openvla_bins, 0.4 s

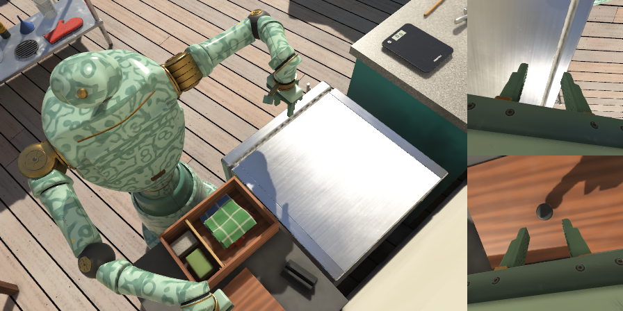R -30 464 998, 29 62 73, -74 63 -25, 50. L 162 -156 1170, 10 48 87, -63 -64 43, 50. Base. Camera 1177, -10 -48 -87

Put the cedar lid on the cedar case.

129 131 130 127 128 129 116 128 128 128 128 128 128 116 128 128 128
